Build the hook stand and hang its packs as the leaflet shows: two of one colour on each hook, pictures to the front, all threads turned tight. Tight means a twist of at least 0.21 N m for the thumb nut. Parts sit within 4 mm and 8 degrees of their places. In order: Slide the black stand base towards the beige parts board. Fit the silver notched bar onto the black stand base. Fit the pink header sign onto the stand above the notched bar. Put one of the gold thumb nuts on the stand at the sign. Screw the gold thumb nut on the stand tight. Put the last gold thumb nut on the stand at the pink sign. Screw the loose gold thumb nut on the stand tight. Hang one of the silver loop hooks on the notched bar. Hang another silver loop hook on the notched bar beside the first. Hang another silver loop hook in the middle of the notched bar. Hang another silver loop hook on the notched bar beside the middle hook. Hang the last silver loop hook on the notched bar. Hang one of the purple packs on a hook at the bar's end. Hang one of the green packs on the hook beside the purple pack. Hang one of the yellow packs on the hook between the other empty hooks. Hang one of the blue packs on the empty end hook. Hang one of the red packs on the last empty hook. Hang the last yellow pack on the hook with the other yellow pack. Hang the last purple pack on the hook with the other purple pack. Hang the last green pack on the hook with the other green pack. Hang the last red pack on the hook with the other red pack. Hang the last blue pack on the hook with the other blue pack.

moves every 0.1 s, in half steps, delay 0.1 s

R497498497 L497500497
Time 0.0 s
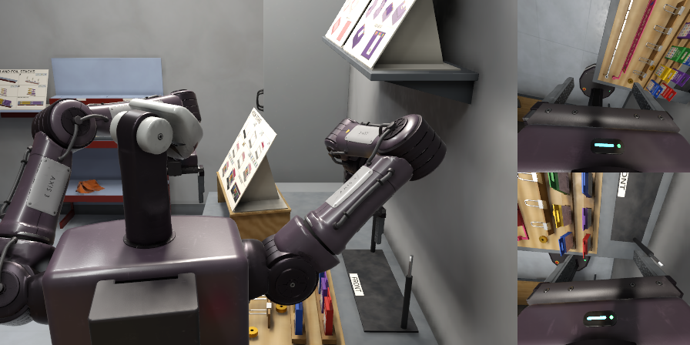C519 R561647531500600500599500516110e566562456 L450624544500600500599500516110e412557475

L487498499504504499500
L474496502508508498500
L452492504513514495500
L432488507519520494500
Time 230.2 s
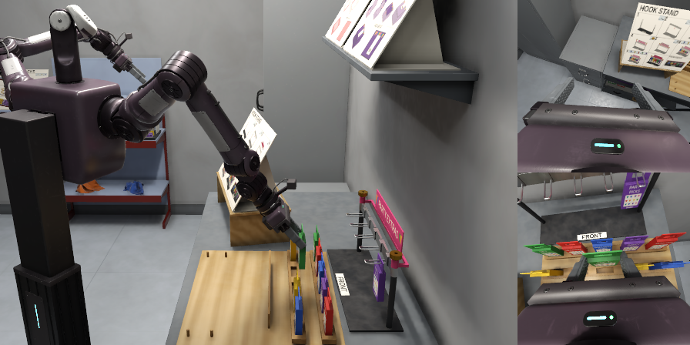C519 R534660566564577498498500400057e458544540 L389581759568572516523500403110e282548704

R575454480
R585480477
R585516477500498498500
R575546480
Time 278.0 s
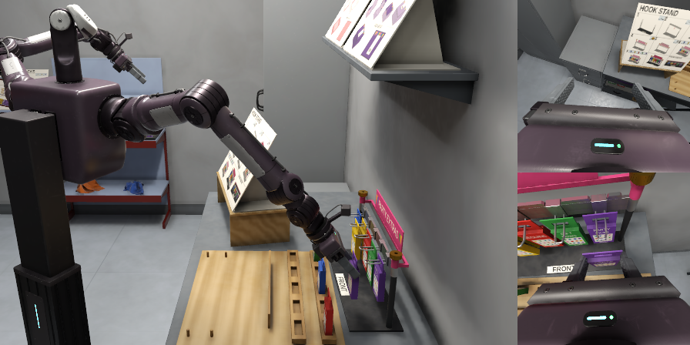C519 R564671541564577500500500400057e470560541 L389581759568572516523500403110e281548704

hold
hold
hold
hold
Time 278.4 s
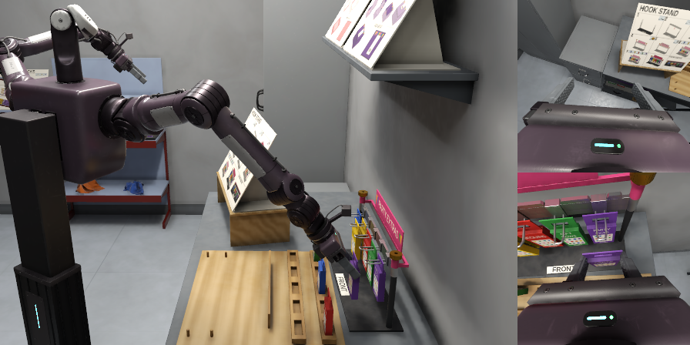C519 R565671541564577500500500400057e470560541 L390581759568572516523500403110e281548704

hold
R510498500502500498500
R522500499
R526500498500500498500
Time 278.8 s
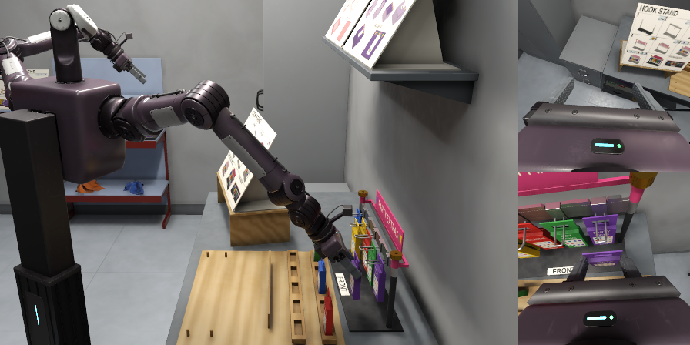C519 R566671541564577500500500400057e470561542 L389581759568572516523500403110e281548704

R524498499
R522500499
R522500499
R522502499
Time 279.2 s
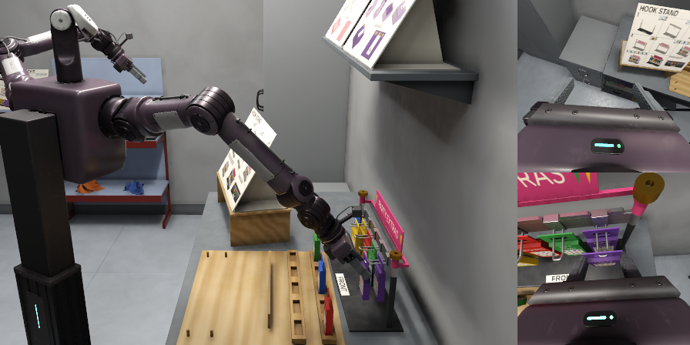C519 R572672541565576500500500400057e473564543 L390581759568572516523500403110e281548704

R518504498
R508502498
hold
hold
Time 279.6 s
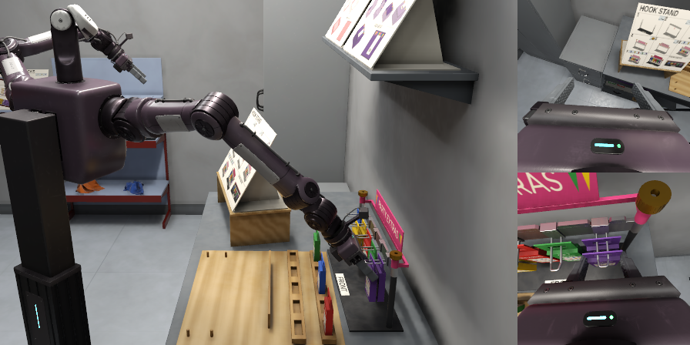C519 R576673541565576500500500400057e475568544 L390581759568572516523500403110e281548704

hold
hold
R498498500500500500506
hold
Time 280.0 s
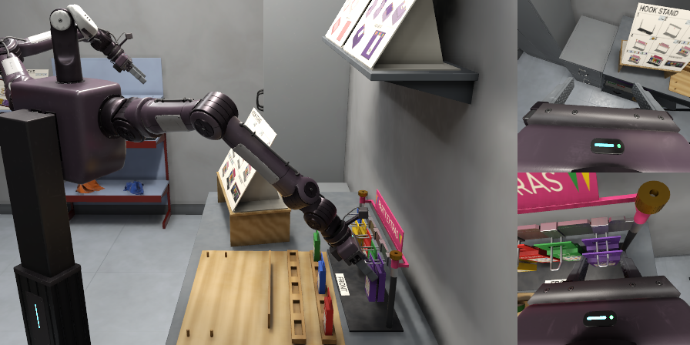C519 R576672541565576500499500400057e475568544 L389581759568572516523500403110e281548704

hold
hold
R496494499
R489482498
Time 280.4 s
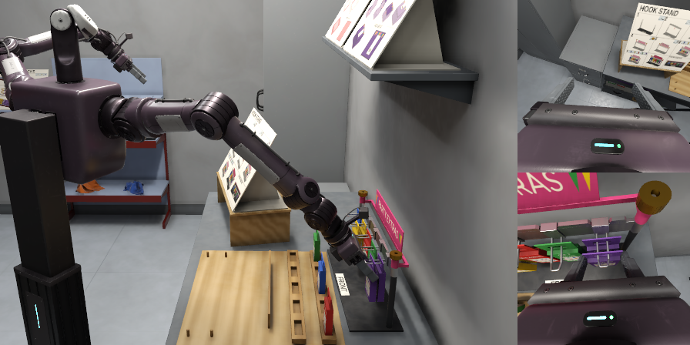C519 R576673541565576500500500400063e475568544 L389581759568572516523500403110e281548704

R479468498
R471452498
R466444501500500500511
R467450507
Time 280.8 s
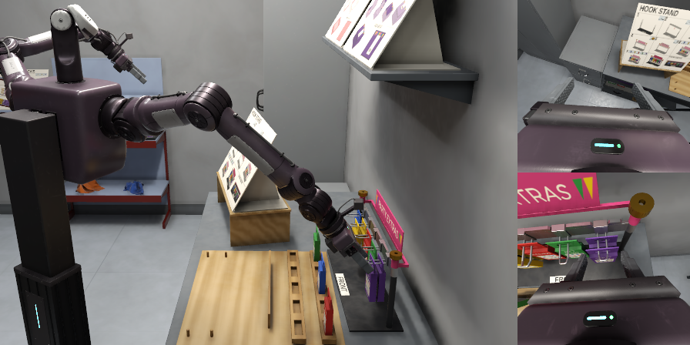C519 R572665540565576499499500400063e471562542 L390581759568572516523500403110e281548704

R469464517
R470482539e486474501
R466498561e493480504
R462506580e497490503
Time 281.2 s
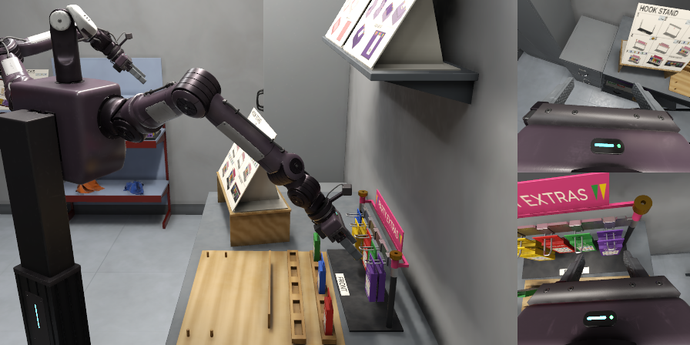C519 R565659547565576499499500400074e465553540 L389581759568572516523500403110e282548704

R460510589e500498502
R458514589e507506503
R458514591e513512505
R460518590502502500500
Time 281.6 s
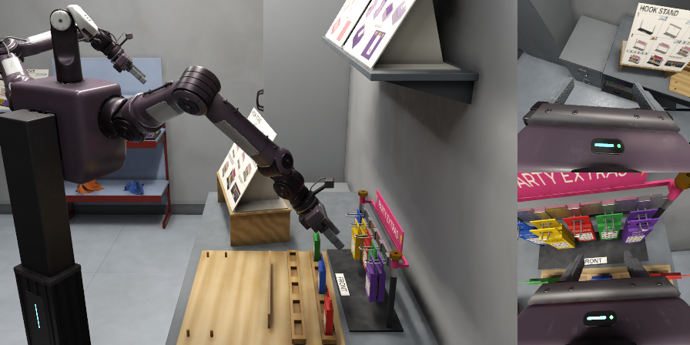C519 R556662566565576499499500400074e465552541 L389581759568572516523500403110e282548704

R464522590
R467522591500502500500
R465522592
R464524590
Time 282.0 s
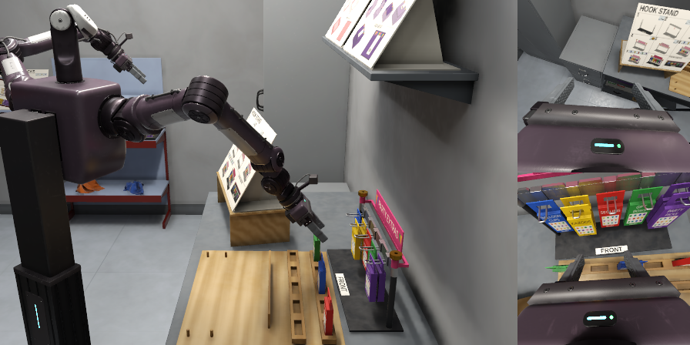C519 R548666587565576499498500400074e470558542 L389581759568572516523500403110e281548704

R466524589
R469524584500502502500
R470522578
R478516558
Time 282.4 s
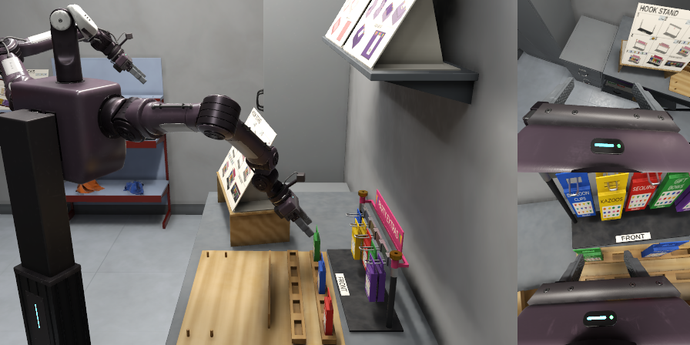C519 R541672606564577498497500400074e477569547 L389581759568572516523500403110e281548704

R486510538
R492506518
hold
hold
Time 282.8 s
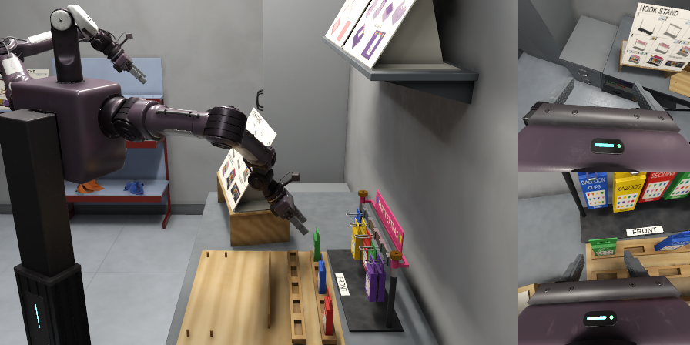C519 R539675613564577498497500400074e481577551 L389581759568572516523500403110e281548704

hold
hold
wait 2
R510512498
R524526497
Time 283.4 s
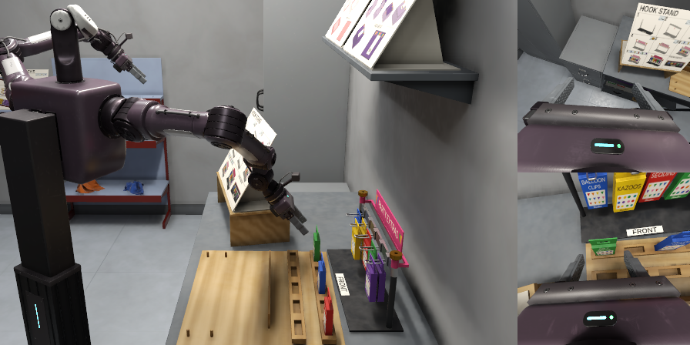C519 R539675613564577498497500400074e481577551 L389581759568572516523500403110e281548704

R534538497
R536542498
R528534498
R518522496
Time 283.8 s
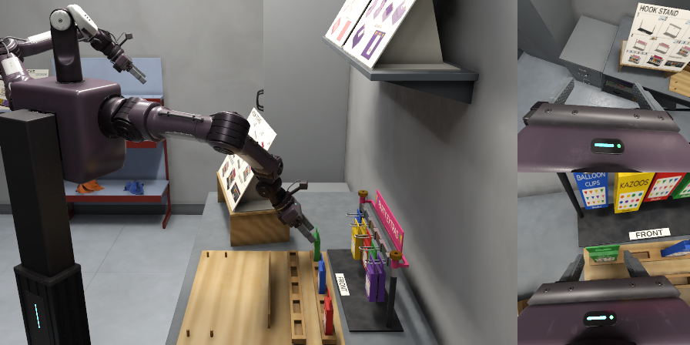C519 R546683613564577498497500400074e483582554 L389581759568572516523500403110e281548704

R505508497
hold
hold
R498498500500500500480
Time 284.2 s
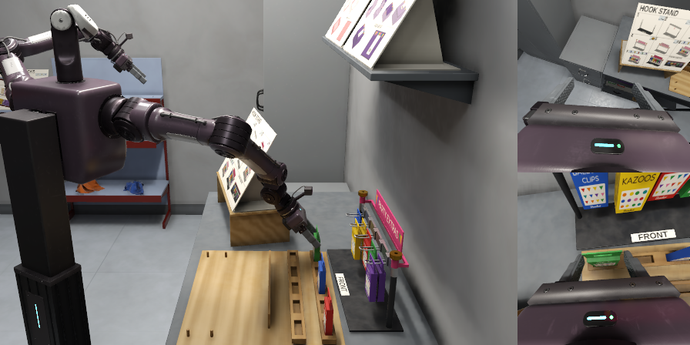C519 R549686613564577498497500400074e483584556 L389581759568572516523500403110e281548704

hold
hold
hold
R498498498
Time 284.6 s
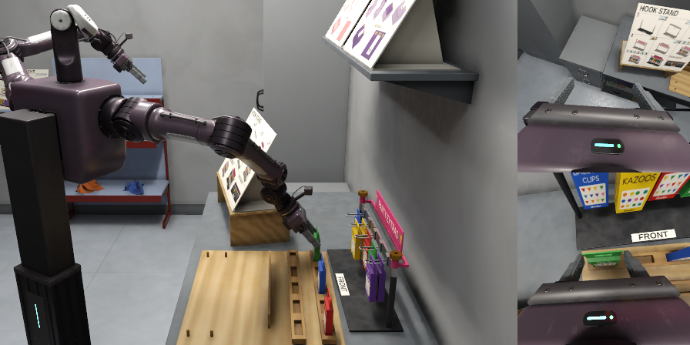C519 R549686613564577498497500400074e483584556 L389581759568572516523500403110e281548704

hold
hold
hold
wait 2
R498480498
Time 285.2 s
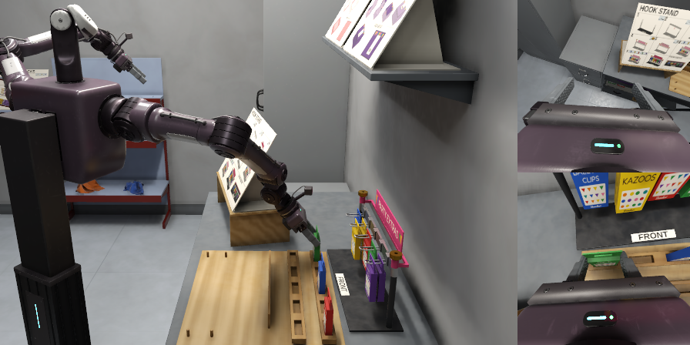C519 R549686613564577498497500400057e483584556 L389581759568572516523500403110e281548704

R499462496
R506458478
R511460455
R519462428
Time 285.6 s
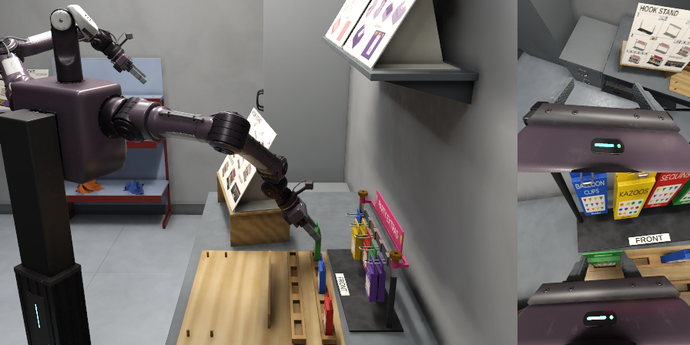C519 R549680611564577498497500400057e482580553 L389581759568572516523500403110e281548704

R525468409
R527476400500498500500
R527482400
R525488398500498498500
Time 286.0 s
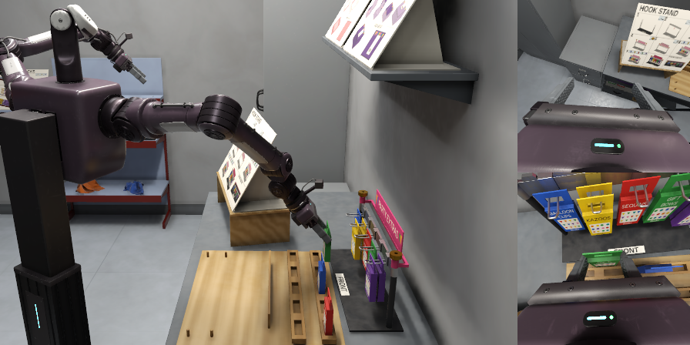C519 R555673593564577498497500400057e477568547 L389580759568572516523500403110e281548704

R525490396500498498500
R521490399500498500500
R518490406500498500500
R513492428
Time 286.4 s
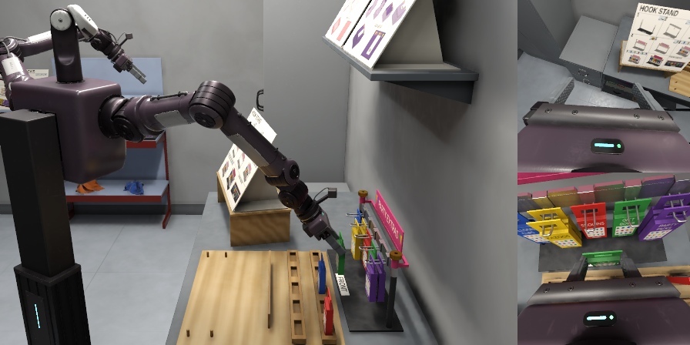C519 R561672573564577499499500400057e473561545 L389581759568572516523500403110e281548704

R508494453
R503496477
hold
hold
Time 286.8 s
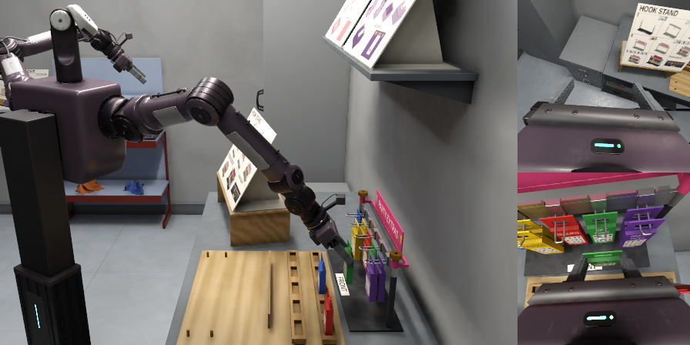C519 R564671559564577500499500400057e472559545 L389580759568572516523500403110e281548704

hold
hold
hold
hold
hold
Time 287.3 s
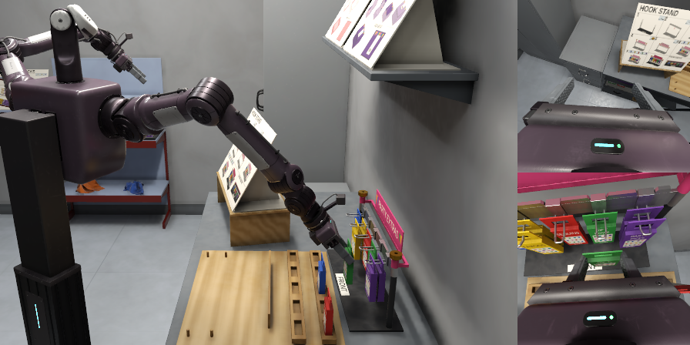C519 R564671559564577499499500400057e472559545 L389581759568572516523500403110e281548704

R510496498500498498500
R524498497499498496500
R528498496
R524498499
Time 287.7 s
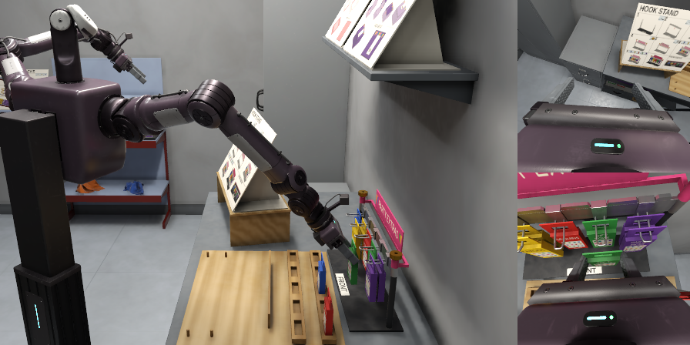C519 R568671559565576500500500400057e473561545 L389581759568572516523500403110e281548704

R524500499
R524502499
R522502499
R518502498
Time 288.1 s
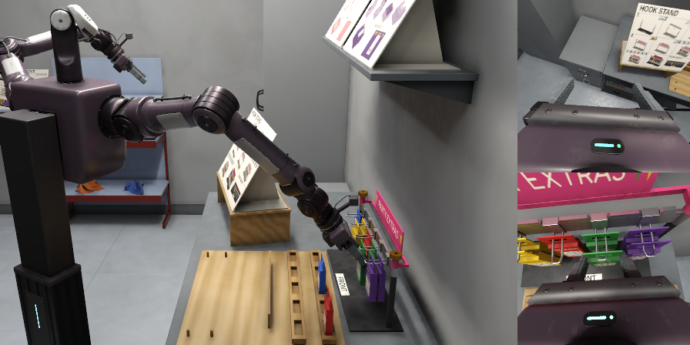C519 R574672559565576500500500400057e475565546 L389581759568572516523500403110e281548704

R508502498
hold
hold
R498496498
hold
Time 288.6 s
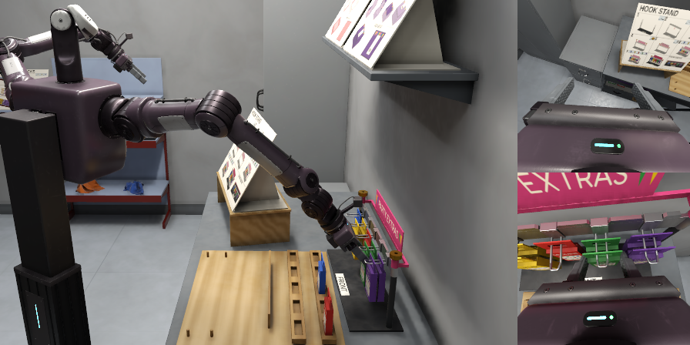C519 R576673559565576500500500400057e477567547 L389581759568572516523500403110e281548704

R498498500502500500510
R496498501502500500506
hold
R498496498
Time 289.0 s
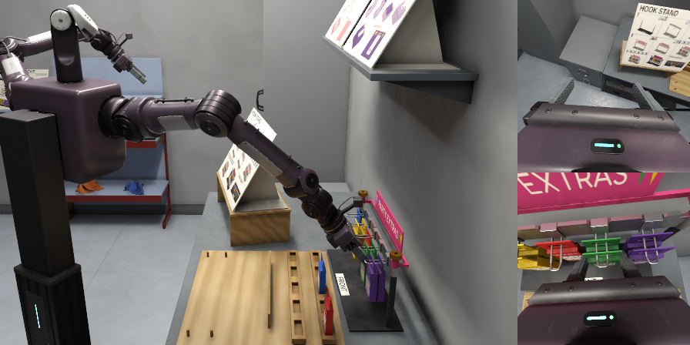C519 R576673559565576500500500400061e477567547 L390581759568572516523500403110e281548704

R496494499
R487480499
R477464499
R469448499
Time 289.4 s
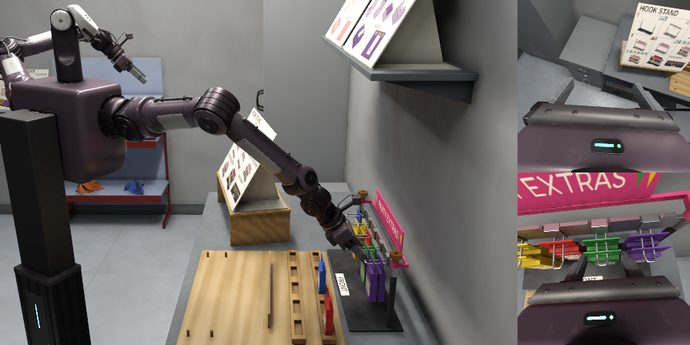C519 R575671559565576500500500400063e476565546 L390581759568572516523500403110e281548704

R463442500500500500511
R461450492
R459466482
R448486460
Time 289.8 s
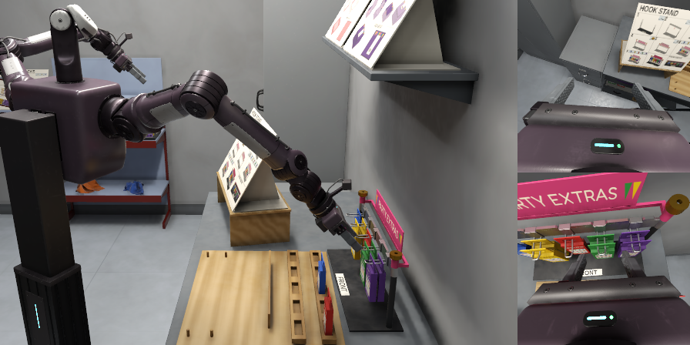C519 R567659557565576500500500400074e469555543 L389581759568572516523500403110e281548704

R436502440
R429514427500502500500
R428522423
R432532423500502502500
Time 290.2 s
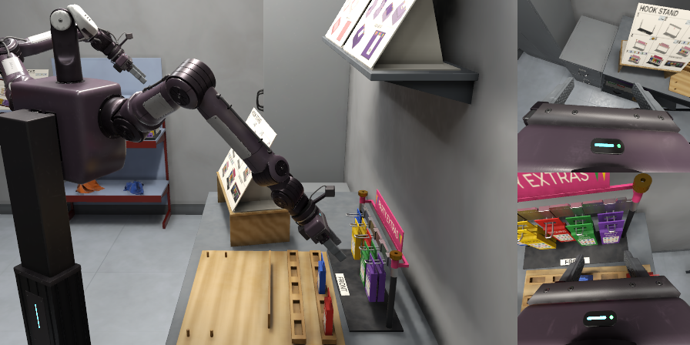C519 R556660546565576499499500400074e462548540 L390581759568572516523500403110e281548704

R436538424
R443544426500502500500
R449544433500502500500
R460534449
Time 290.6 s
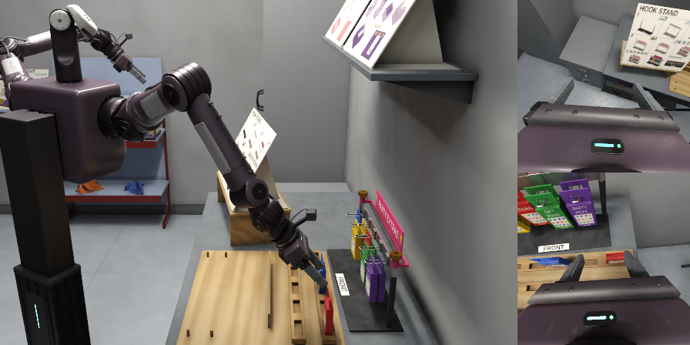C519 R541670527564576499498500400074e460549538 L389581759568572516523500403110e282548704

R472522467
R484510483
hold
hold
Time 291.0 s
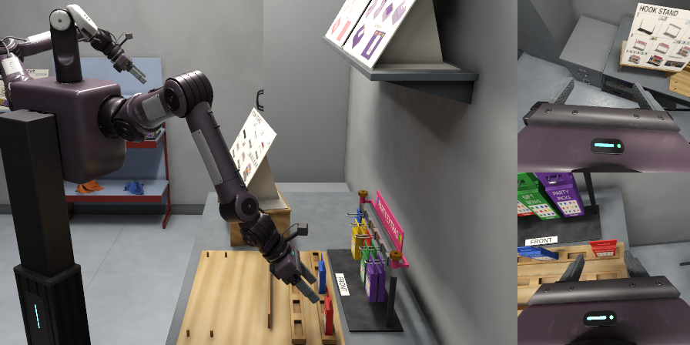C519 R536674521564576499498500400074e461553537 L389580759568572516523500403110e282548704

hold
hold
hold
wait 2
R508514498500502500500
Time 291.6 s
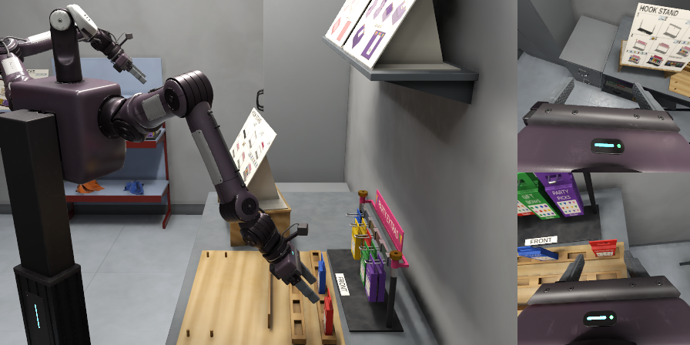C519 R536674521564577498497500400074e461553537 L389581759568572516523500403110e282548704

R520530498
R533542499
R536544498
R528536498
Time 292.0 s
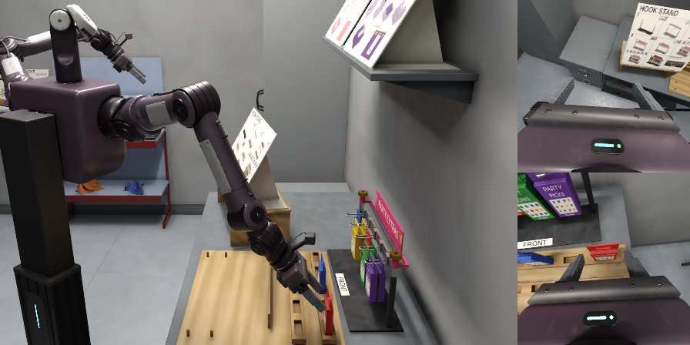C519 R542682521564577498497500400074e465559537 L389581759568572516523500403110e282548704

R516522497
R504508499
hold
hold
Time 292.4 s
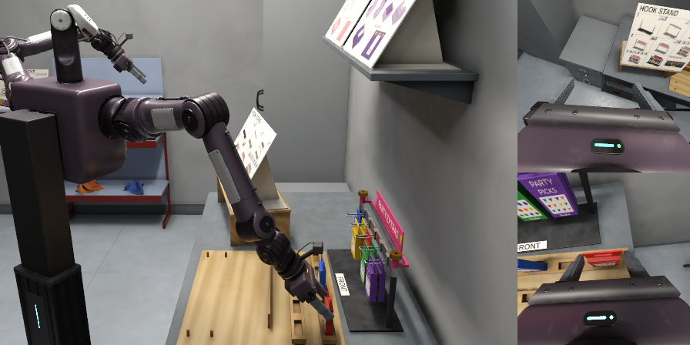C519 R545686521564577498497500400074e469566539 L390581759568572516523500403110e282548704

R498496498500500500480
R500498498
hold
hold
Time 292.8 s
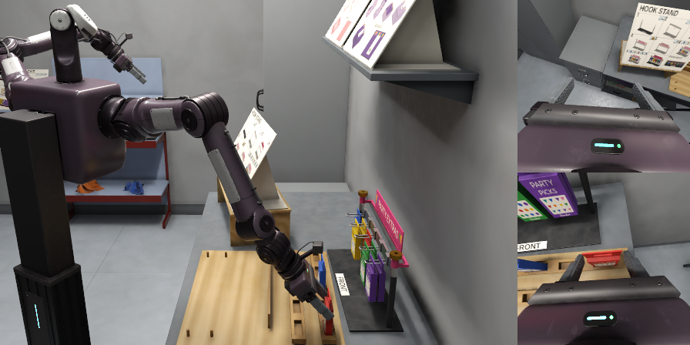C519 R546686521564577498497500400073e469566539 L389581759568572516523500403110e282548704

hold
hold
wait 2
R498482500
R498466502
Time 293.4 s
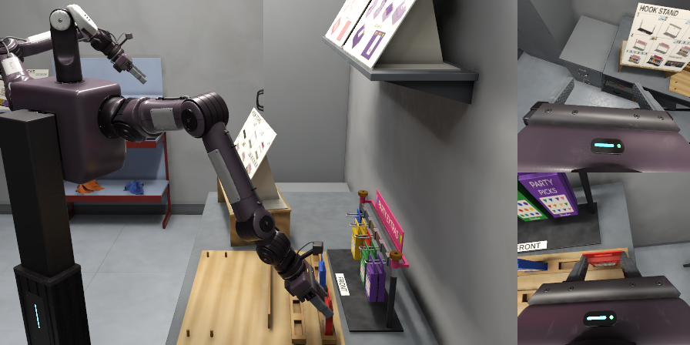C519 R545686521564577498497500400057e469566539 L389581759568572516523500403110e282548704

R503462514
R510464528
R522466553
R530468573
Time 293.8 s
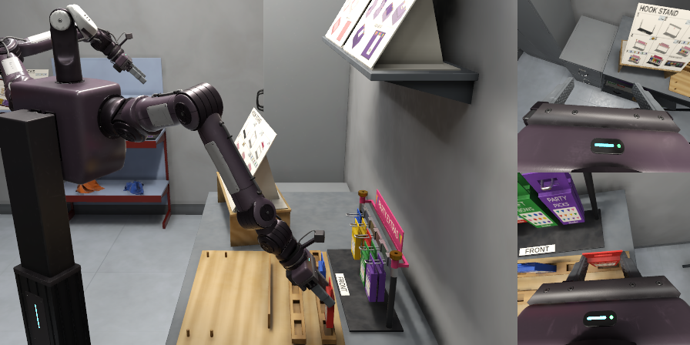C519 R547679524564577498497500400057e466560538 L389580759568572516523500403110e282548704

R535474585500498500500
R535480587
R532488589500498500500
R528492590
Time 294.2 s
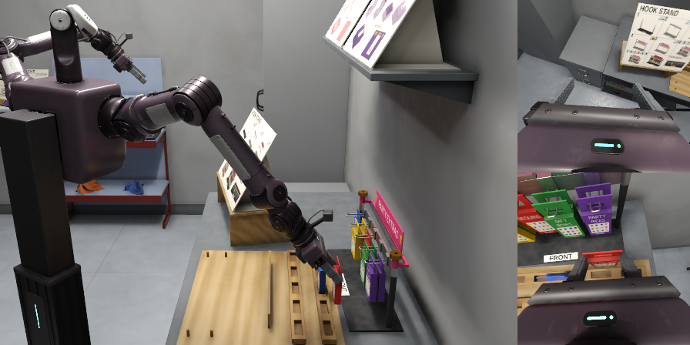C519 R554673542564577499498500400057e466558539 L390581759568572516523500403110e282548704

R524494593500498500500
R522494593
R521492589500498500500
R520490582
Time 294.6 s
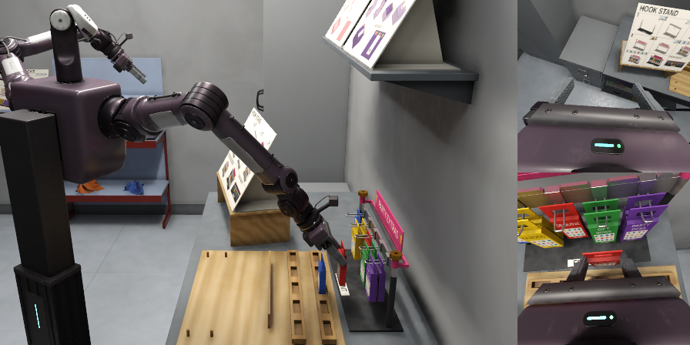C519 R560672563564577499499500400057e470562541 L389581759568572516523500403110e281548704

R515492558
R508494537502498498500
R504494518
hold
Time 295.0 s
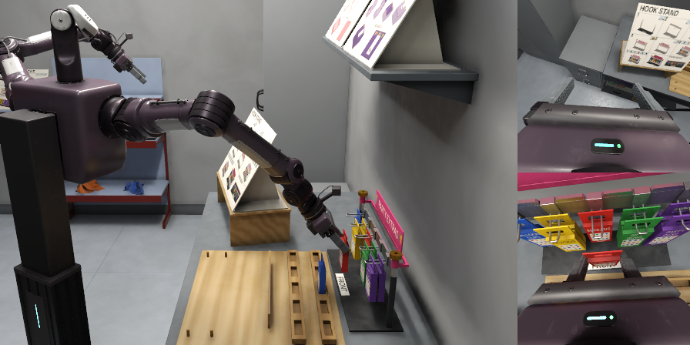C519 R564671577564577500500500400057e473566543 L390581759568572516523500403110e281548704

R498496498500500500500
hold
hold
hold
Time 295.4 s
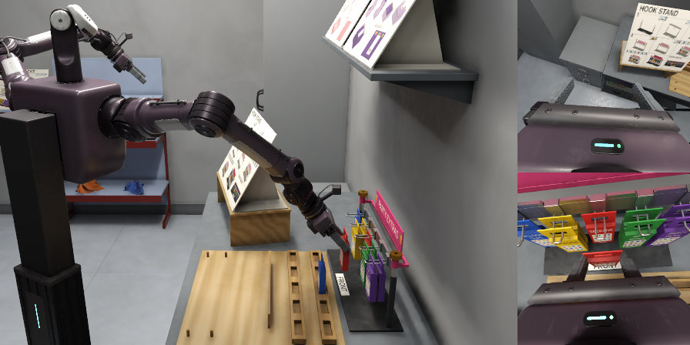C519 R564671577564577500500500400057e473566543 L389580759568572516523500403110e281548704

hold
hold
R509498502500500498500
R523500503
R527500502500500498500
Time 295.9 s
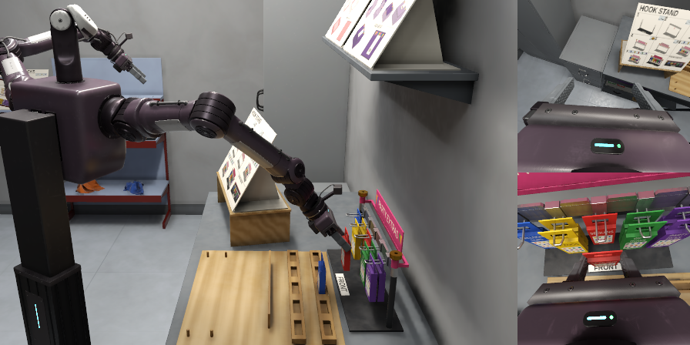C519 R566671578565576500500500400057e474567543 L389580759568572516523500403110e281548704

R526498498
R524500499
R524500499
R522502499
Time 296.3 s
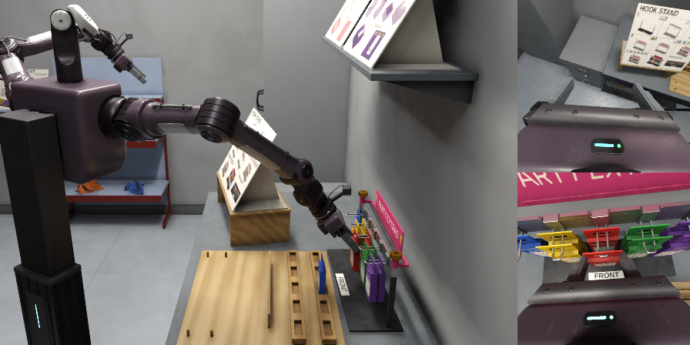C519 R573672578565576500500500400057e476571546 L390581759568572516523500403110e281548704

R518504498
R508502500
hold
hold
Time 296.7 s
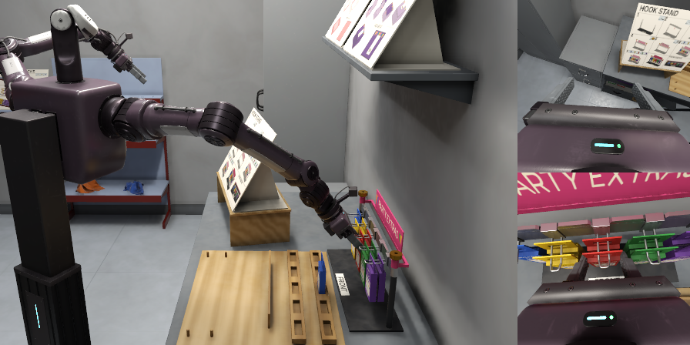C519 R577673578565576500500500400057e478573548 L390581759568572516523500403110e281548704

R496498499500500500510
R498498498500500500506
R498498498
hold
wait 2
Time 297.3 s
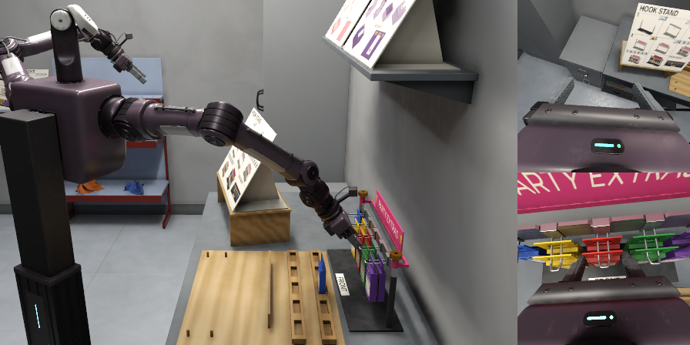C519 R576673578565576500500500400067e478574548 L389581759568572516523500403110e281548704

R496494499
R487482499
R480466500
R471450500
